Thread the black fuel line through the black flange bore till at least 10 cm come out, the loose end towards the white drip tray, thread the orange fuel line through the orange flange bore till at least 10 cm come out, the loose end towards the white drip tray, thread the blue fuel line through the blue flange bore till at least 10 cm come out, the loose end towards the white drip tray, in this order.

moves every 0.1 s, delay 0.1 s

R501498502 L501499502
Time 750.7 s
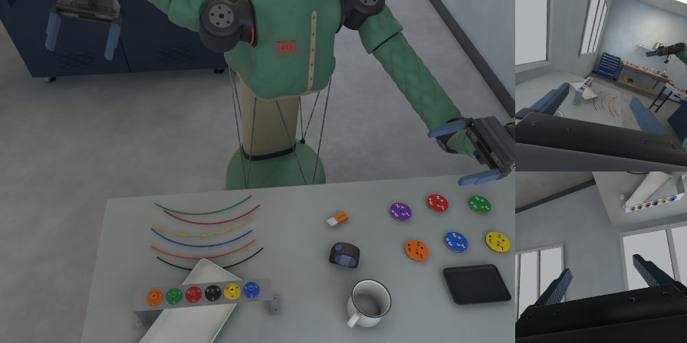C552 R403621426485550415599512489110e352617582 L587646375403507477477492597110e659732473

Re504490498
Re512479505
Re519472509
Re522469510 L501498501
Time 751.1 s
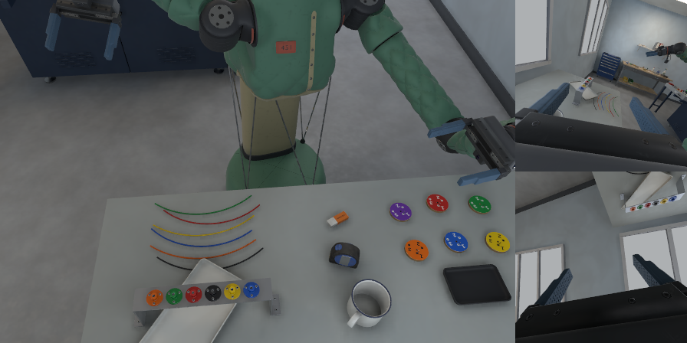C552 R403621426485550415599512489110e354614584 L587646375403507477477492597110e659732473

Re522469509 L501498501
Re519473506
hold
hold
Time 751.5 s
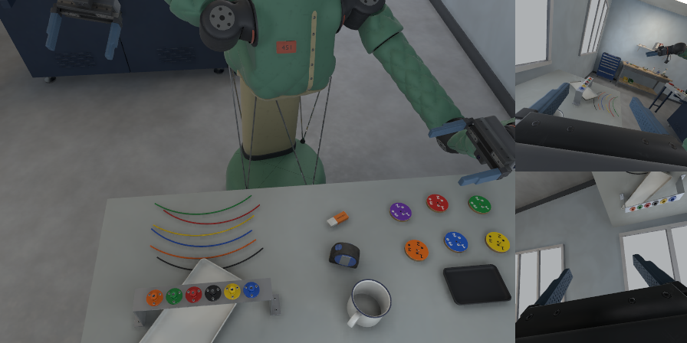C552 R403620426484550415599512489110e364602590 L587646375403507477477492597110e659732473

R500499501
hold
hold
hold
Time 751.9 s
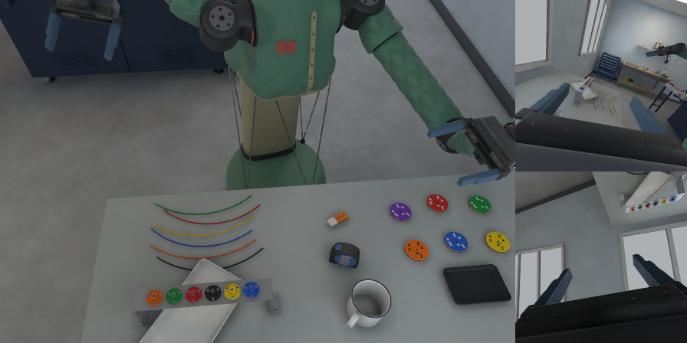C552 R403621426485550415599512489110e364602591 L587646375403507477477492597110e659732473

R514515491501493501488
R526533480503487502476e482503461
R531542474505484503500e479503451
R531540475504484503465e480505450
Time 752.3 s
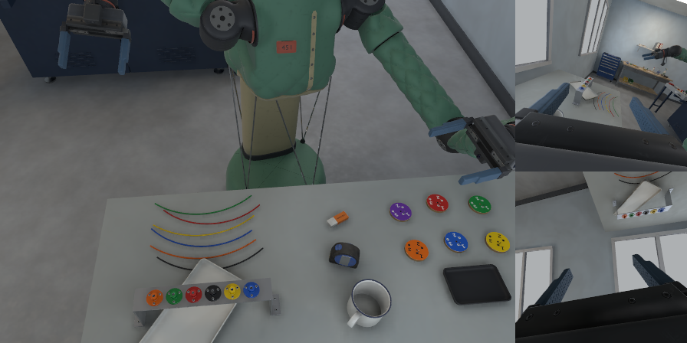C552 R410630420494552415599514502098e360603584 L587646375403507477477492597110e659732473

R532540477504484503500 L501498502
R532540478504484503488
R532539477504484503500
R531539477504484503488
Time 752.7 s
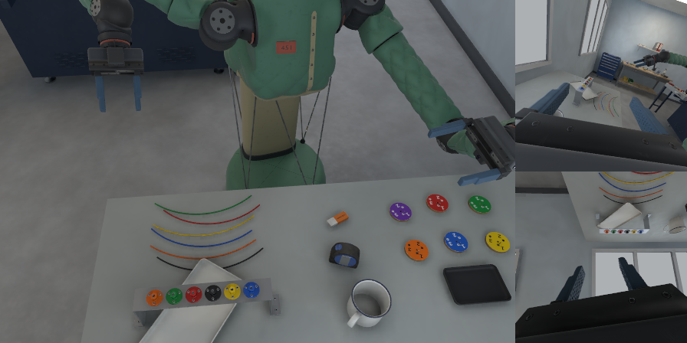C552 R423648409511558419595518526062e352606564 L587646375403507477477492597110e659732473

R531540477504484502500e485519439
R530540478504484502489e487522439
R530540478504484502500
R530539477503485503491
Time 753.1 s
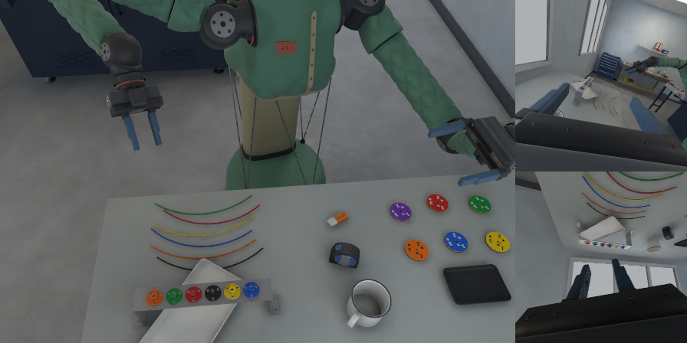C552 R435666398527564428585519549039e345614541 L587646375403507477477492597110e659732473

R529539477503486503500
R528538476503487502495
R525535478503489501500
R522532480502490501500e497563446
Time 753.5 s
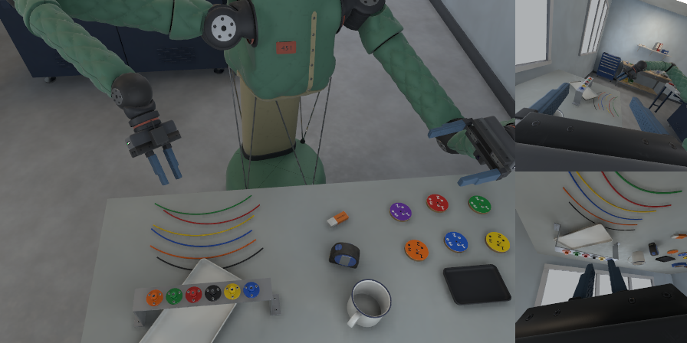C552 R447683387539568438573518566025e340630516 L587646375403507477477492597110e659732473

R517525484502492502497
R511516491501496501500
R506509495500498500500
R505506497500498500500e501574477
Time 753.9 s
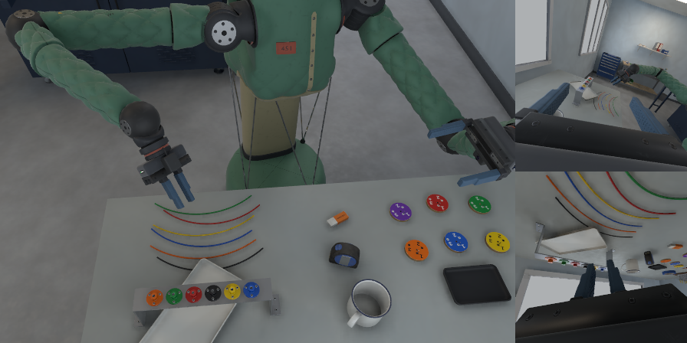C552 R453694380543571444566517573022e339651500 L587646375403507477477492597110e659732473

R504507496500498501500e504596476
R502509496e508587479
R503510497500498500500e511565482
R505507497500498500500e511550484 L501499502
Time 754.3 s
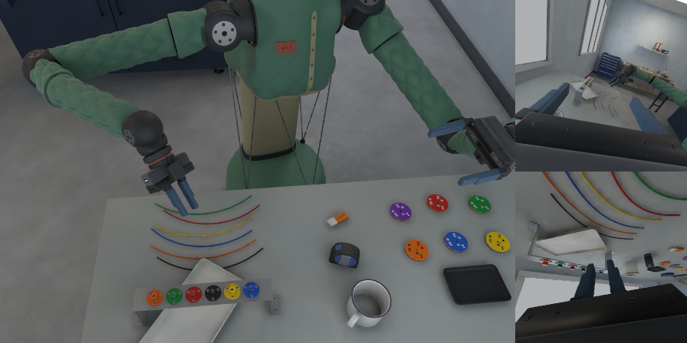C552 R455698377544571445564518575022e340678492 L587646375403507477477492597110e659732473

R506506496500498500500e512540484
R509512491501497501500e516541478
R514526482501495501500e525555470
R520535474501494501500
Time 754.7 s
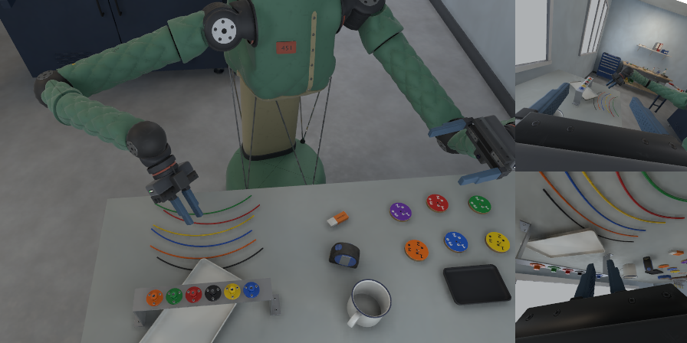C552 R459703373546572448561517578022e344693487 L587646376403507477477492597110e659732473

R521537473502494501500
R519532477501495501500
R515523483500496501500
R510517489500497501500
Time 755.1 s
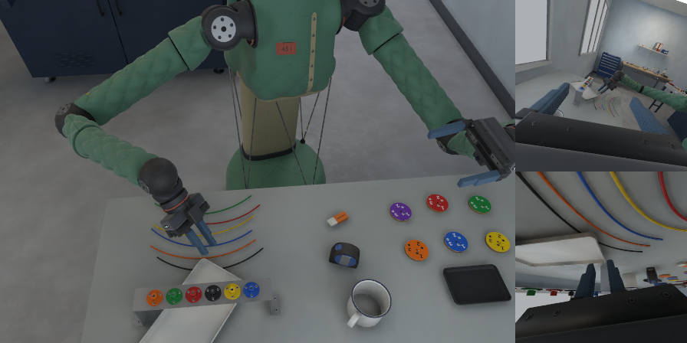C552 R467719362549574454554516583022e355713475 L587646375403507477477492597110e659732473

R506510493500498501500
R503505496
R502501499500500500500
hold
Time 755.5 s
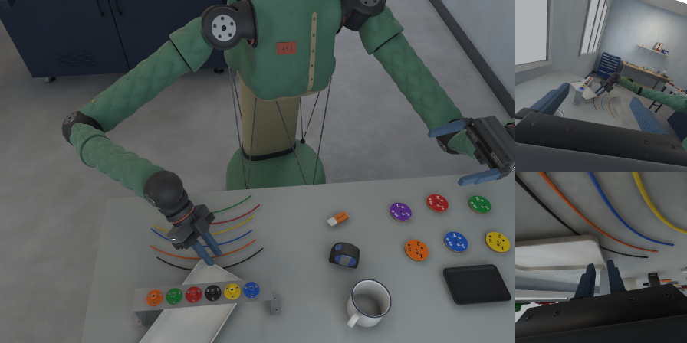C552 R469723358550574456551516584022e359719471 L587646375403507477477492597110e659732473

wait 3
R500497502
R500496502
hold
R500498502
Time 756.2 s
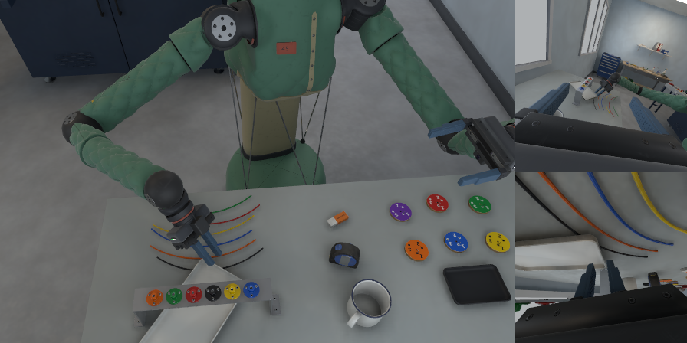C552 R469723359550574456551516584022e359719471 L587646375403507477477492597110e659732473

hold
hold
R499504503
R497511505
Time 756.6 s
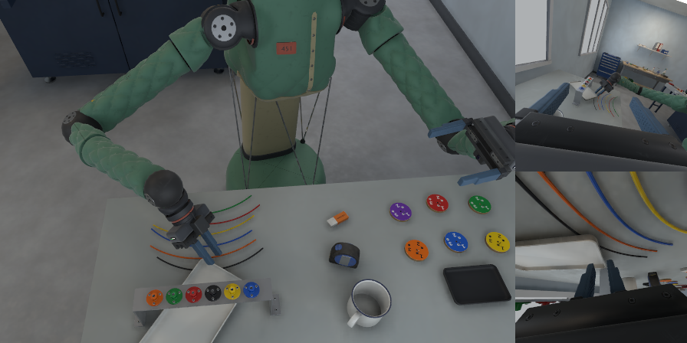C552 R469723359550574456551516584022e359718471 L587646375403507477477492597110e659732473

R498513505
R499510503
R500510501
R500509501
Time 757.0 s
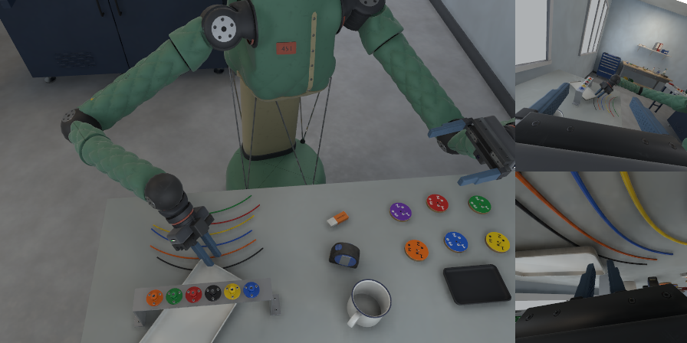C552 R468728360550574456551516584022e357719474 L587646375403507477477492597110e659732473

R501504501
hold
hold
hold
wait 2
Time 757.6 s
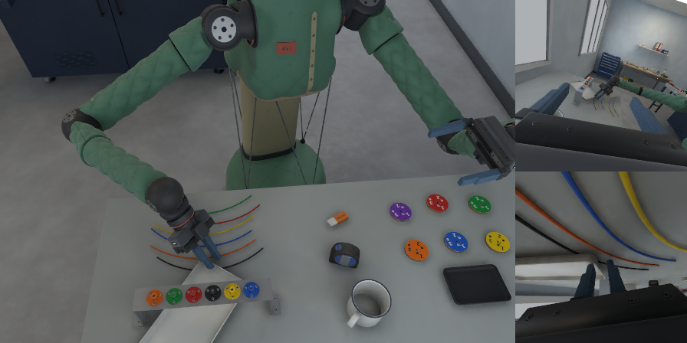C552 R468731360550574456551516584022e357719475 L587646375403507477477492597110e659732473

R501499501
hold
R501498501
hold
hold
R500498501500500500478
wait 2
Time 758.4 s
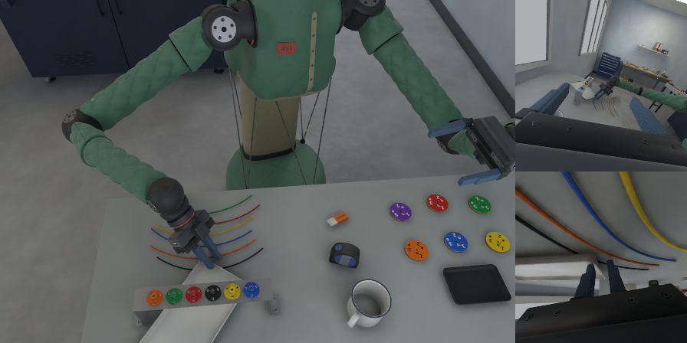C552 R468731360550574456551516584022e358720474 L587646375403507477477492597110e659732473

hold
R501498502
hold
hold
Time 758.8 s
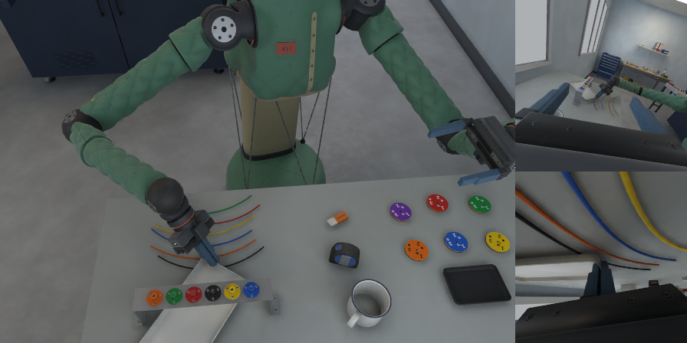C552 R468731360550575456551515584002e358720474 L587646375403507477477492597110e659732473

hold
R503496498499502500500
R506495496499504500500
R509495493499506501500
R511496490499509501500
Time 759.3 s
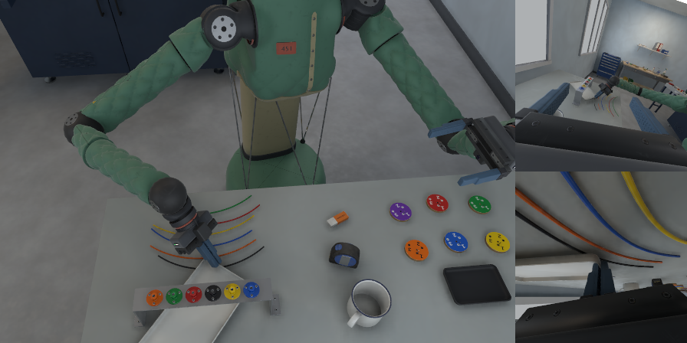C552 R470730358548575455555515582002e359721473 L587646375403507477477492597110e659732473

R513496489499510500500
R512497489499510500500
R512497489498510500500
R512498490498510501500
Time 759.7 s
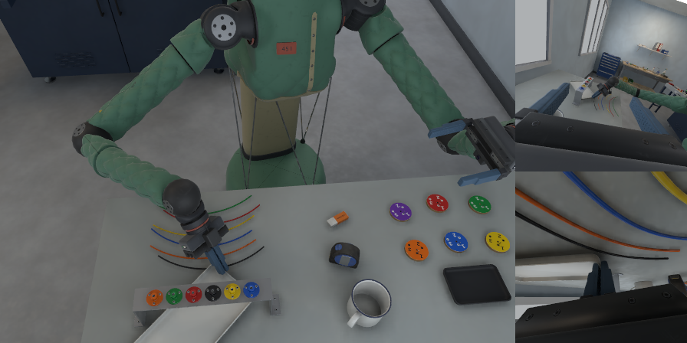C552 R475730353541575448567515573002e365726467 L587646375403507477477492597110e659732473

R509500493499506501500
R505502497499503500500
R501502500
L500498502
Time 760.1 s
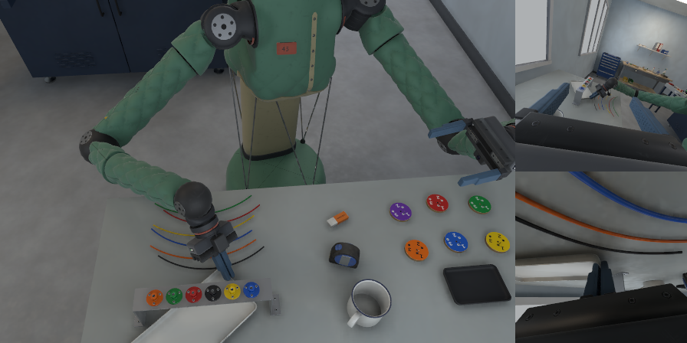C552 R478731350536575444572515567002e370730463 L587646375403507477477492597110e659732473

hold
hold
R501498500500500501516
hold
R500498501499500500500
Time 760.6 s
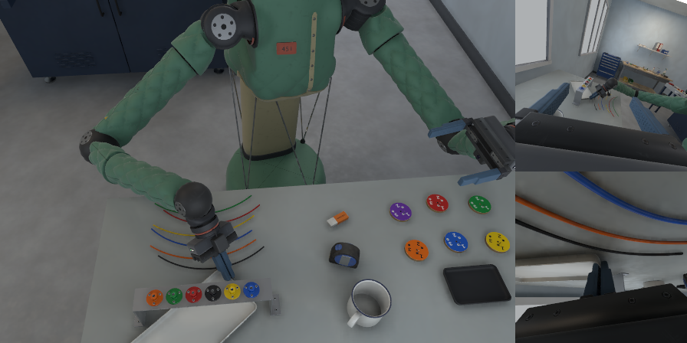C552 R478731350536575444572515567002e371730463 L587646375403507477477492597110e659732473

L501498502
L501498502
hold
hold
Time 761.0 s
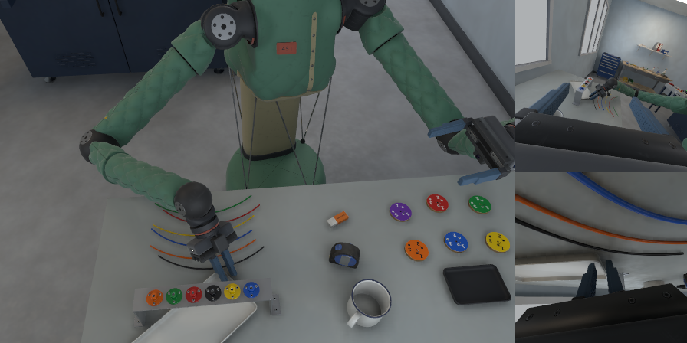C552 R478731350536574444572516567018e370730463 L587646375403507477477492597110e659732473

R501498501e503498496
Re496486495
Re492477494
Re491475494
Re493476494
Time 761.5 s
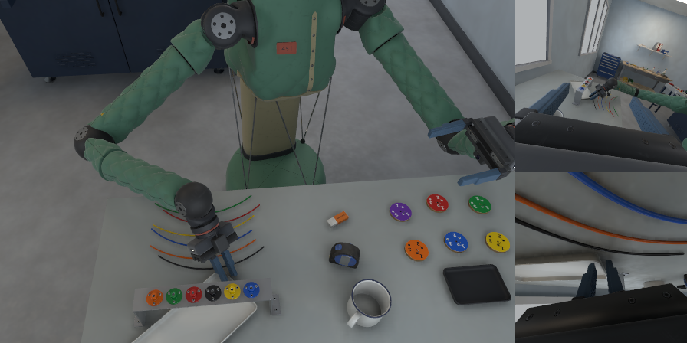C552 R478731350536574444572516567018e367724462 L587646375403507477477492597110e659732473

Re494476494
Re496478494
Re497480494
Re498481494
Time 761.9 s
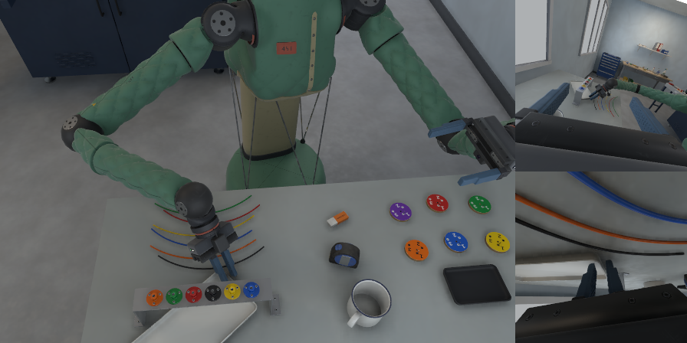C552 R478731350536574444572516567018e363712461 L587646375403507477477492597110e659732473

R500498502500500500500e499483494
Re500488495
hold
R501498501
